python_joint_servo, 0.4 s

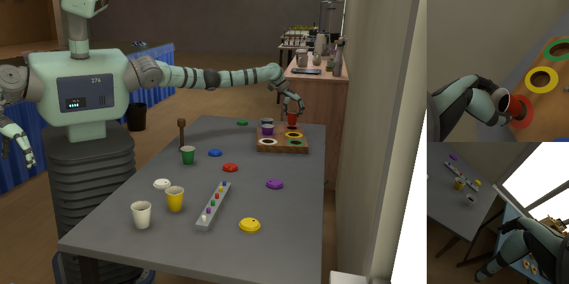R joints 56 72 -22 116 107 -91 43, 511 -236 215, 0 0 -100, 82 57 0, 81, tips 13 -10 103, 18 89 104, 3 90 105. L joints -16 72 58 42 93 -75 -3, 191 867 101, 0 0 -100, -70 -71 0, 40, tips 13 -13 104, 19 -66 105, 6 -65 105. Torso joints 187. Base. Camera 1475 -204 575, -83 43 -35, 46 89 0
right.servo_j([0.977, 1.264, -0.387, 2.017, 1.869, -1.588, 0.751])
right.gripper.move(0.081)
right.move_thumb(0.013, -0.010, 0.103)
right.move_index(0.018, 0.089, 0.104)
right.move_middle(0.003, 0.090, 0.105)
left.servo_j([-0.281, 1.254, 1.005, 0.735, 1.625, -1.306, -0.055])
left.gripper.move(0.040)
left.move_thumb(0.013, -0.013, 0.104)
left.move_index(0.019, -0.066, 0.105)
left.move_middle(0.006, -0.065, 0.105)
torso.move(0.187)
base.move(0.000, 0.000, 0.000)

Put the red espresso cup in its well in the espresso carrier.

left.servo_j([-0.230, 1.230, 0.967, 0.695, 1.598, -1.258, -0.109])
left.gripper.move(0.025)
left.move_thumb(0.014, -0.025, 0.102)
left.move_index(0.019, -0.060, 0.104)
left.move_middle(0.006, -0.060, 0.104)
